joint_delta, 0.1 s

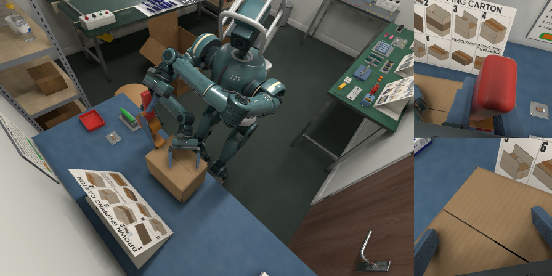R joints 68 8 -80 97 -143 58 42, 482 166 203, 50 60 -62, 77 -64 0, 109. L joints 115 5 -87 89 -111 98 87, 514 -36 423, 71 13 -70, 13 -99 -5, 22. Torso joints 429. Base. Camera 740 477 1019, -44 -36 -82, -75 65 11

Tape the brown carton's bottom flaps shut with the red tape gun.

R498496492484510503494500 L493507497505497493502479 T499 B500500500
